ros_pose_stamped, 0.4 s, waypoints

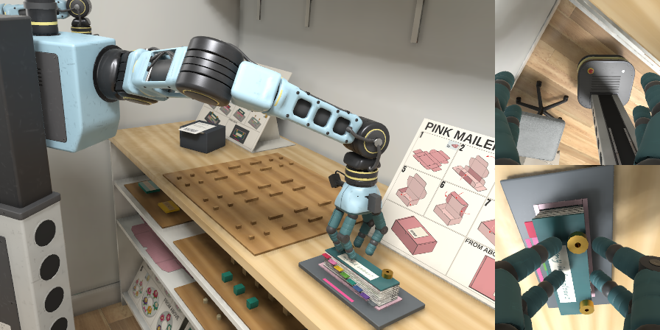R 76 -714 68, -6 -5 -100, 75 -66 -1, 27, tips 19 -22 131, 19 21 131, -19 21 131, -19 -21 131. L 415 222 237, 0 0 -100, 0 -100 0, 112, tips 19 66 131, 19 -66 131, -19 -66 131, -19 66 131. Base. Camera -737 -813 538, 86 35 -36, 39 -92 4
right_pose: {position: {x: 0.0761, y: -0.7138, z: 0.0684}, orientation: {x: 0.911, y: 0.412, z: -0.036, w: 0.013}}
right_gripper: {position: 0.0267}
right_thumb: {thumb_x: 0.0188, thumb_y: -0.0216, thumb_z: 0.1308}
right_index: {index_x: 0.0186, index_y: 0.0213, index_z: 0.1311}
right_middle: {middle_x: -0.0186, middle_y: 0.0205, middle_z: 0.1306}
right_ring: {ring_x: -0.0186, ring_y: -0.0206, ring_z: 0.1308}
left_pose: {position: {x: 0.4155, y: 0.2218, z: 0.2372}, orientation: {x: -1.000, y: 0.000, z: 0.001, w: 0.000}}
left_gripper: {position: 0.1117}
left_thumb: {thumb_x: 0.0186, thumb_y: 0.0661, thumb_z: 0.1310}
left_index: {index_x: 0.0186, index_y: -0.0661, index_z: 0.1310}
left_middle: {middle_x: -0.0186, middle_y: -0.0661, middle_z: 0.1310}
left_ring: {ring_x: -0.0186, ring_y: 0.0661, ring_z: 0.1310}
base: {forward: 0.0000, left: 0.0000, turn_left: 0.000}

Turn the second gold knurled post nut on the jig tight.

right_pose: {position: {x: 0.0858, y: -0.7183, z: 0.0664}, orientation: {x: 0.748, y: 0.662, z: -0.031, w: 0.025}}
right_gripper: {position: 0.0264}
right_thumb: {thumb_x: 0.0189, thumb_y: -0.0214, thumb_z: 0.1308}
right_index: {index_x: 0.0186, index_y: 0.0211, index_z: 0.1312}
right_middle: {middle_x: -0.0186, middle_y: 0.0211, middle_z: 0.1306}
right_ring: {ring_x: -0.0186, ring_y: -0.0212, ring_z: 0.1309}
left_pose: {position: {x: 0.4156, y: 0.2220, z: 0.2371}, orientation: {x: -1.000, y: 0.000, z: 0.001, w: 0.000}}
